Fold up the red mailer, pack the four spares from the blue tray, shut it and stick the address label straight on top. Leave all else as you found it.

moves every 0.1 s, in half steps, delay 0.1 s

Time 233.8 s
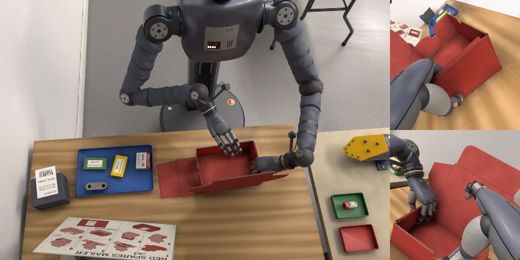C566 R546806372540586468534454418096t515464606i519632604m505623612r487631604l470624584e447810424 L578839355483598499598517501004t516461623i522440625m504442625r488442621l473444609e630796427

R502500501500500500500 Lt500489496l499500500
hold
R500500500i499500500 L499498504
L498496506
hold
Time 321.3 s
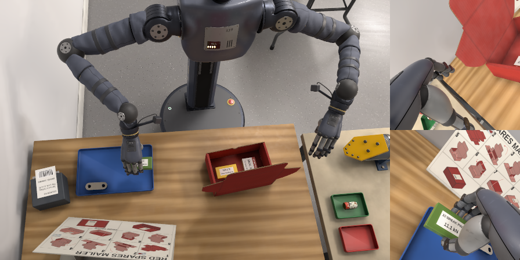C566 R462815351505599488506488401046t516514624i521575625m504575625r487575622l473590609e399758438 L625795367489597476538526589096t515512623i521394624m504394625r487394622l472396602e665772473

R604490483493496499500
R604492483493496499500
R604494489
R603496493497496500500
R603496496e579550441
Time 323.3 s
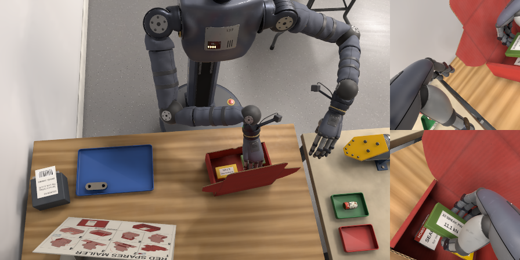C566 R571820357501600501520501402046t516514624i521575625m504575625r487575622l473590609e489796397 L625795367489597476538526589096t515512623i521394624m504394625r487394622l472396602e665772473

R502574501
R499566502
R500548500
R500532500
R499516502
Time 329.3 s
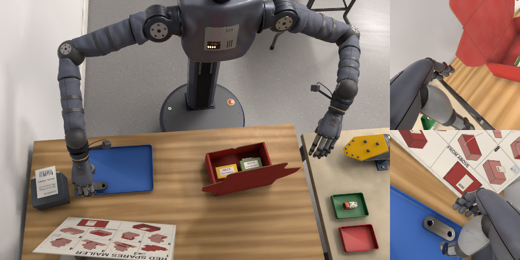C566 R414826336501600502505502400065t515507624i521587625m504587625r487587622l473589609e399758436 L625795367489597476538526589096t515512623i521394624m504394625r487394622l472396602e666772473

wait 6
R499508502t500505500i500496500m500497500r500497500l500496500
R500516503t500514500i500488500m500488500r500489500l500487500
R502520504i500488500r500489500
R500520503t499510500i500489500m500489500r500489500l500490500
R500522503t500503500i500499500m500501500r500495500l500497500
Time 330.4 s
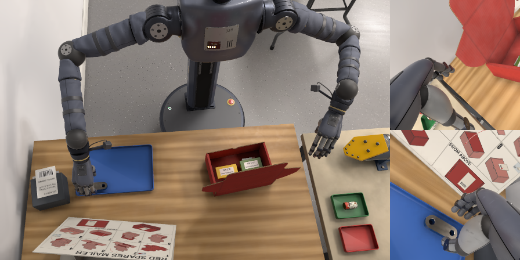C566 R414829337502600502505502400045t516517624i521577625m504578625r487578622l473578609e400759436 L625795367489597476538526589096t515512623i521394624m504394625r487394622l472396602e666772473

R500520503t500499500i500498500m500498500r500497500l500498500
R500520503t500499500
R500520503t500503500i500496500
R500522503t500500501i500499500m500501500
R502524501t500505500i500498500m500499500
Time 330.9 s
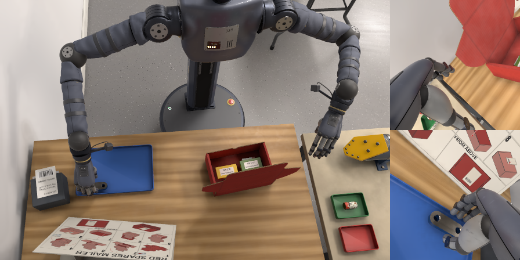C566 R414834337501600502505502400038t515520624i521572625m504573625r487573622l473575609e400762436 L625795367489597476538526589096t515512623i521394624m504394625r487394622l472396602e666772473

R502528501t500501500i500501500
R500526500t500504499i500498500
R499518502t500499500i500500501
Ri500499500m500501501
Ri500501500
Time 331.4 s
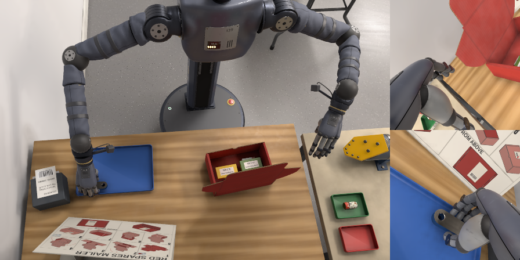C566 R414840337502600501505501400032t515524624i521571626m504571624r487573622l473575609e401765435 L625795367489597476538526589096t515512623i521394624m504394625r487394622l472396602e666772473

hold
Rm500502502
Rm500503502
Rm500504502
Rt500504500i500494500m500496501r500494500l500495500
Rm500495500
Rt500504500i500494500m500495500r500494500l500495500
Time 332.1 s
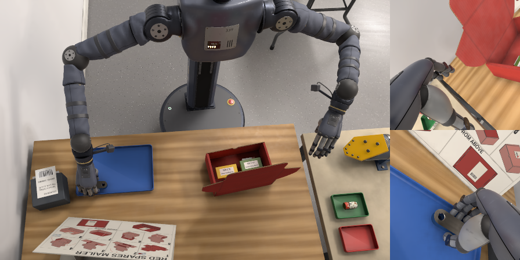C566 R414840337501600501505501400030t515524624i521569626m504569626r487570622l473572609e401765435 L625795367489597476538526589096t515512623i521394624m504394625r487394622l472396602e665772473

Rt500499500m500500499r500494500l500495500
Rt500507499i500496499m500498499r500494500l500493500
Rt501516496i500492497m500496498
Rt502524492i499489496m500494498r500496499
Rt502523493r500495498
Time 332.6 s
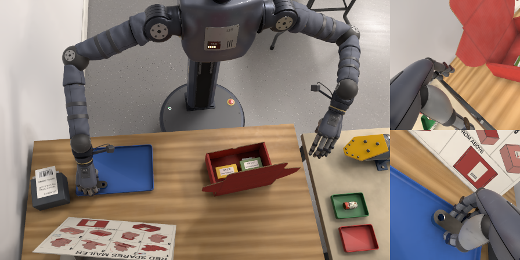C566 R414840337501600501505501400026t516525624i521566625m504566625r487564623l473563609e401765435 L625795367489597476538526589096t515512623i521394624m504394625r487394622l472396602e665772473

Rt501522493i499488497m500495499
hold
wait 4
Rt499521493i500487496
R500496500
R500478500
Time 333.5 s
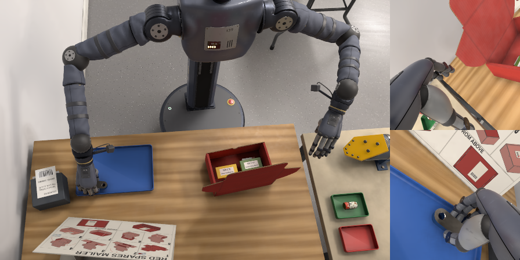C566 R414840337501600501505501400025t517526624i520567625m504565625r487563622l473563609e401765435 L625795367489597476538526589096t515512623i521394624m504394625r487394622l472396602e666772473

R500450500
R503416500
R514404502t498521494r501496499
R537420503497498500500
R563448506494498498500
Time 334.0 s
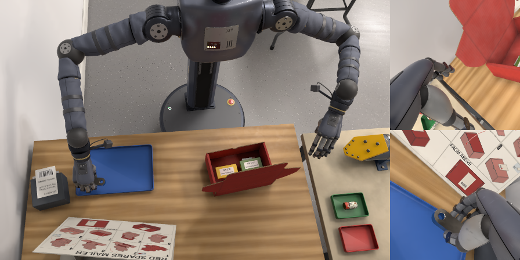C566 R415825338501600502505502400025t516526624i520566625m504565625r487563622l473563609e399756437 L625795367489597476538526589096t515512623i521394624m504394625r487394622l472396602e666772473

R587470509494498498500
R603484509493496499500
R608488508491496498500e508522488
R609490511491496498500e511530483
R607490510491496498500e515542479
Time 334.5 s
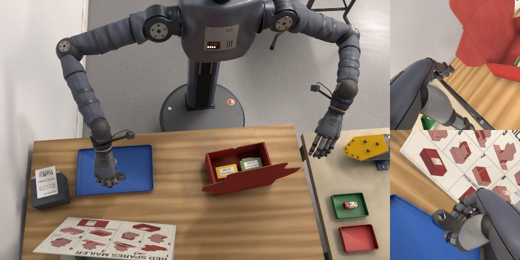C566 R439817339502600495508495400025t515526624i520566625m504565625r487564622l473563609e399756437 L625795367489597476538526589096t515512623i521394624m504394625r487394622l472396602e665772473

R607490510491496498500
R607488510491496498500
R607488510491496498500t498522493m500496499r501495498
R609490511491496498500
R609490511494496498500
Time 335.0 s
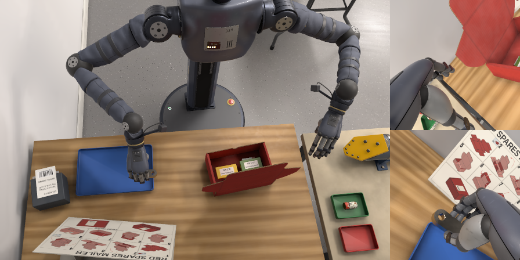C566 R468814342504599487511487402025t515526624i520566625m504565625r487564622l473563609e405771429 L625795367489597476538526589096t515512623i521394624m504394625r487394622l472396602e666772473

R607490510496496499500
R607492510
R607496513500496500500e575550446
R607498513504496501500e582542444
R606498514507496501500e589536445
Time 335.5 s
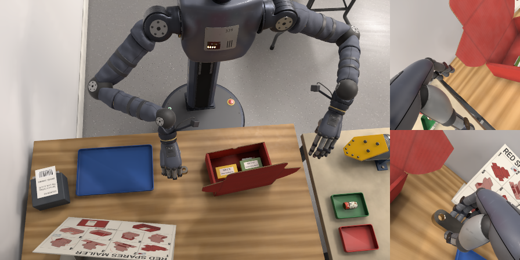C566 R498813345506599484514483402025t515526624i520566625m504566625r488564622l473563609e423788416 L625795367489597476538526589096t515512623i521394624m504394625r487394622l472396602e666772473

R608500515509496502500e593530446
R606502514510496503500e599522448
R607504513513496503500e601516452
R608504515513496503500e604510457
R602508516513496503500e598506468
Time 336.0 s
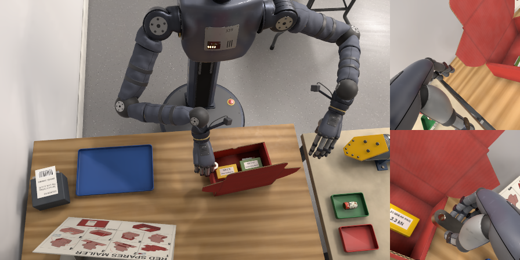C566 R527813349503600493518493402025t515526624i520566625m504566625r488564622l473563609e449795402 L625795367489597476538526589096t515512623i521394624m504394625r487394622l472396602e665772473

R587518511512498502500e582504481
R566534509507498501500
R535558506
R513574503501500498500
R502574501
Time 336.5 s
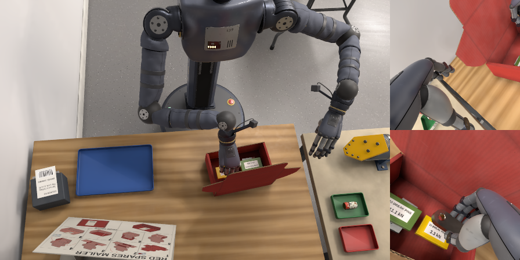C566 R548822352501600502520501402025t515526624i520566625m504566625r488564622l473563609e468798399 L625795367489597476538526589096t515512623i521394624m504394625r487394622l472396602e665772473

R499562502
R499544502
R499526502
R500510500
hold
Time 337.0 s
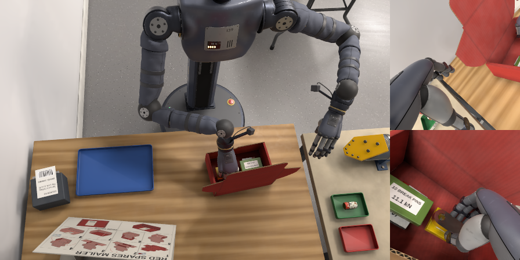C566 R548837352502600502520502402025t515526624i520566625m504566625r488564622l473563609e467803404 L625795367489597476538526589096t515512623i521394624m504394625r487394622l472396602e665772473

hold
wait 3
R499502502t500517496i500491498m501497500r500496499 Lt500491501i500507501m500505500r500504500l500502502
R500504500t500506499i500497500m500499500r500499500 Lt500483501i500515501m500513500r500512500l500508505
R500502500t500499500i500501500m500501500r500501500l500501500 Li500515501m500513501
R500500500t500498500i500502500m500502500r500502500l500503500 Lt500487500i500512500m500513500r500510499l500507503
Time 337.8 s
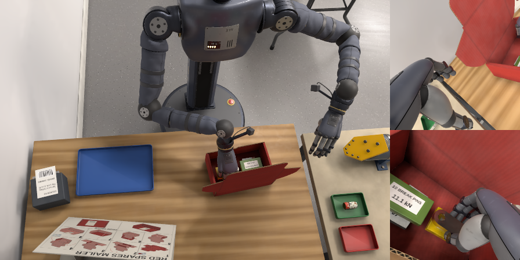C566 R548837352502600502520501402026t515525624i520567626m504566626r487564622l473563609e467803404 L625795367489597476538526589082t515501624i521405626m504402625r487401622l472400605e665772473

R500496500t500497500i500503500m500503500r500503500l500504500 Lt500486500i500512500m500512500r500511500l500509503
R498486499t500496500i500504500m500505500r500504500l500505500 Lt500485500i500511500m500512500r500511500l500508503
R500462500t500493500i500507500m500508500r500510500l500512500e499486483 Lt500485500i500512500m500512500r500512500l500513502
R499438502t500495500l500511500 Li500512500m500512500r500512500l501515501
R496418499499498502500r500507499 Lt500498500i500505500m500511500r500512500
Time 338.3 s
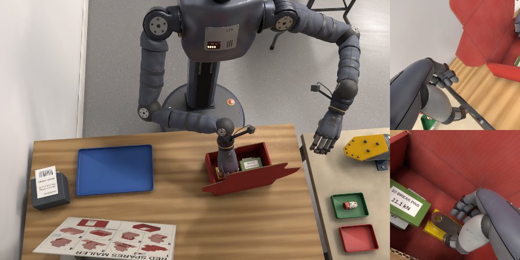C566 R548831352502600502520501402039t515519624i520573626m504573626r487572622l473573609e467802402 L625795367489597476538526589043t515480624i521423626m504421625r487418622l472416610e665772473

R490412499497496500500l500503500 Lt500499500i500505500m500505500r500505500l500509500
R473426501493490496500 Lt500499500m500504500r500505500l500504500
R453448502485484493500 Lt500497500i500504500m500499500r500503500l500503500
R435468502481480492500i501500500 Lt500499500i500501500m500502500
R425478502478476489500e386486535 L493494499497500500500t500497499i500503499
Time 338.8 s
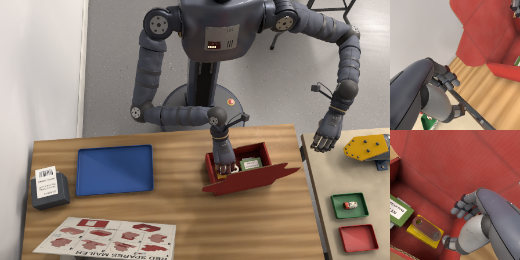C566 R541813352505600494529492404043t515517624i520575626m504576626r487577621l473578609e461797399 L625795367489597476538526589032t515477624i521430626m504428625r487428622l473427609e665772473

R422482502476474488500 L465474491485500505500t499500500i500499500
R424484503478476489500 L433454483472498511500i500499500
R429484500479478488500 L417442480467498514500
R434486497482482484500 L416440478466500516500
R443488496489488482500 L419444478467500514500
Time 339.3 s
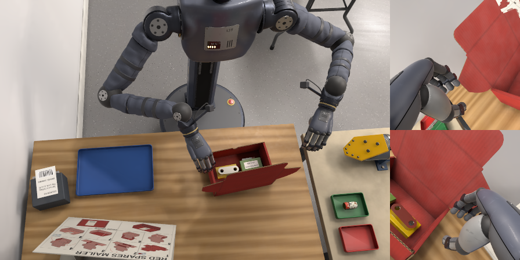C566 R521808351519595476546469417043t515517624i521575626m504576626r487577621l473578609e430791412 L610784363482589457535546581031t514477624i521430625m504430625r487429622l473427609e662778470

R453488494494492479500 L422448478468498512500t501500500e445576456
R462488489498498477500 L426454476472492511500
R469492487504504474500 L429460476479486509500
R479494485509510471500 L434468476489478504500
R483496483510512469500 L441476476496472502500
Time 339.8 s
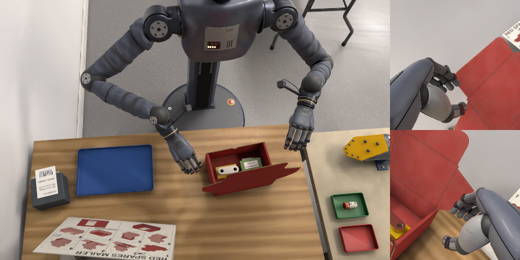C566 R511805349540588474540458419043t515517624i521575626m504576626r487577621l473578609e415783424 L590771355478573436524568570031t515477624i521430625m504430625r487429622l473427609e647798457

R486496483513514469500 L444480476500466500500
R486496483515514470500 L447484476503462500500
R489496482513514469500 L448484477506462500500
R489496482514514468500 L448484477506462500500
R487496484516514469500 L447484476506462500500e420478421
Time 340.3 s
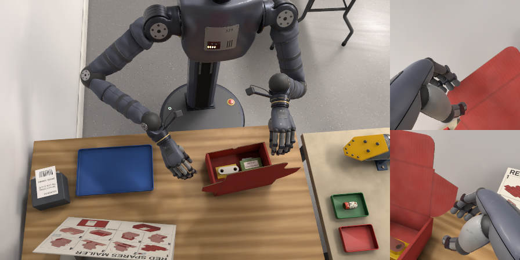C566 R508803344561576478517460410043t515517624i521575626m504576626r487577621l473578609e413785429 L575766349499575434499566575031t515477624i521430625m504430625r487429622l473427609e619808434

R487496484515514470500 L450486479505466497500e450460423
R490496484513514469500 L472490487503478497500e475470452
R490498484513514469500 Le493488484
R490496484513514469500
R489496485515514470500
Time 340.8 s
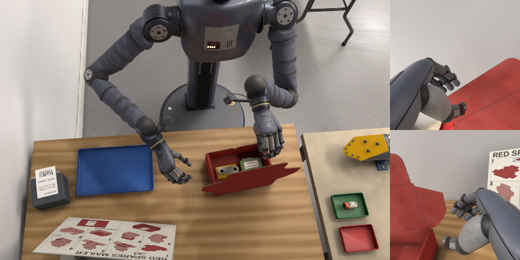C566 R505801340578558478494471404043t515517624i521575626m504576626r487577621l473578609e415789433 L568764345514577437484564575031t515477624i521430625m504430625r487429622l473427609e606802419

R489496485515514470500
R490496484513516469500
R490498484513516469500e520528514
R489498485513514469500e519524511
R489496485515514470500
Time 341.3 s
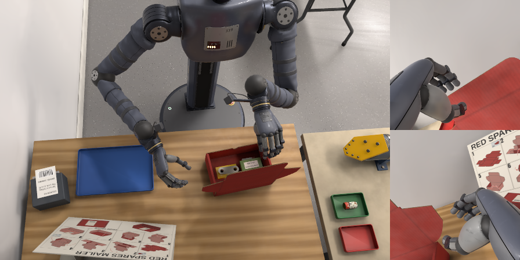C566 R503799335589537473475489404043t515517624i521575626m504576626r487577621l473578609e420796436 L568764345513577437484564575031t515477624i521430625m504430625r487429622l473427609e606802419

R490498487515512470500
R496500492508508481500
hold
R500498500
hold
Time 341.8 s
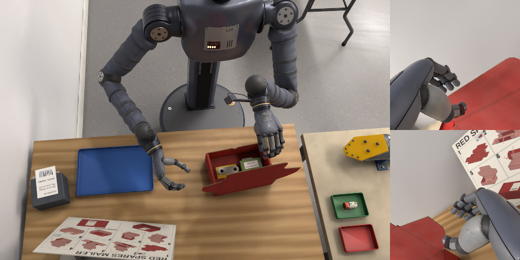C566 R501799332592524468467502406043t515517624i521575626m504576626r487577621l473578609e425802439 L568764345513577437484564575031t515477624i521430625m504430625r487429622l473427609e606802419

hold
hold
L499498502
hold
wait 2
Rt500505500i500495500m500494500r500495500l500495500 L507512461512500502500e510482482
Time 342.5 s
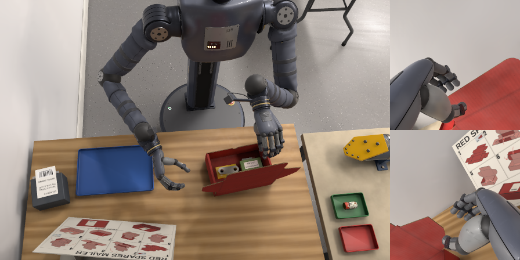C566 R501798332592524468467501406043t515517624i521575626m504576626r487577621l473578609e425802439 L568763345513576437484564575031t515477624i521430625m504430625r487429622l473427609e606802419

L513528427522500505500e506472471
Rt500505500l500495500 L512546437519500506500
Rr500497500 L506558468510502503500
Rt501508499i499495499m500498499 L503556490
Rt500501500i500499500m500500499 L504548495496500499500
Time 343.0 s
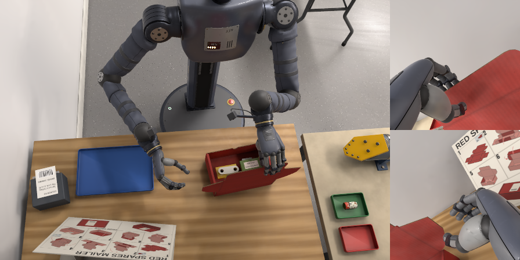C566 R501799332592524468467502406033t515522624i521570626m504570626r487572621l473573609e425802439 L569773334511584447483554582031t515477624i521430625m504430625r487429622l473427609e607800417

L503538497490498497500
Rm500501500 L498528499483500496500
Ri500501500 L497514503473500495500
L499508507465500494500t500499500
L501506508464500493500e522522545
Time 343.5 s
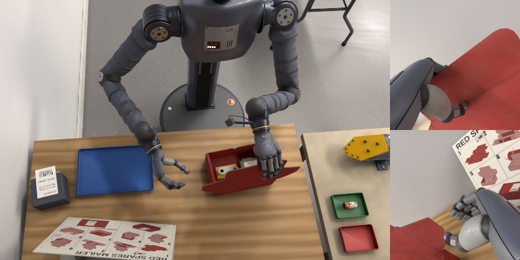C566 R501798333592524468467501406031t515524624i521569625m504570625r487570621l473572609e425802439 L570781333513576436485565574032t515477624i521430625m504430625r487429622l472426609e610806426

R501502498 L501508508464500493500l500502500
L499508507463498495500
L499508507461498493500t499497500l500503500e510518540
L499508507461500493500e513514534
L502510507463500495500t499496500e510512532
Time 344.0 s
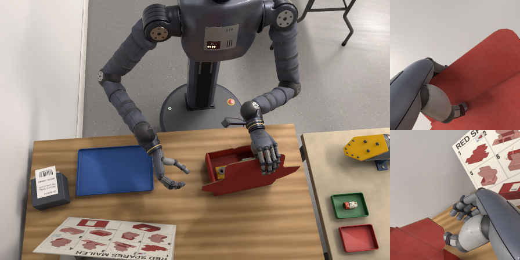C566 R501798333592524468467501406031t515524624i521570625m504570625r487570621l473572609e425802439 L569780335518550415491587549033t515478625i521430625m504430625r487429622l472426609e614811437

L501518511465500494500e505510531
L498524514468498494500t499496499l500503500e505508528
L499532517474498496500t499497499
L498540514477500499500t500500499
L498542512480502499500t501502500
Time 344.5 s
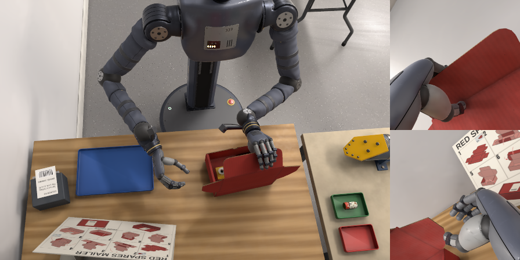C566 R501798333592524468467501406031t515524624i521570625m504570625r487570621l473572609e425802439 L568783339521522405497598522029t514474624i521430625m504430625r487429622l472427609e616813444

L499540507484502500500
L500534506494500500500
L502528501506500502500
L501526498515500504500
L502526494519500506500i500505499m500505499r500504499
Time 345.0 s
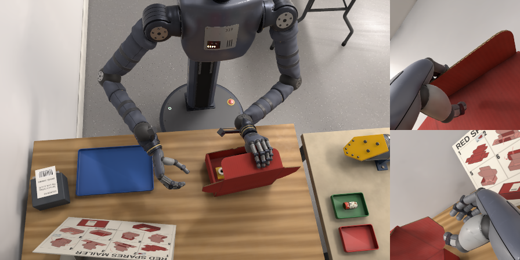C566 R501798333592524468467501406031t515524624i521570625m504570625r487570621l473572609e425802439 L568790342520513403498599513034t515476624i521426626m504426626r487427622l472428609e617814447

L502520494515500504500i500507499
L503512497i500508499m500508498r500505499l500499500
L502492501510498503500i500509499m500509498r501505499l500498500
L501470508517498504500i500510499m500510498r501505499
L501454511525498505500i500509498m500509498r501504499
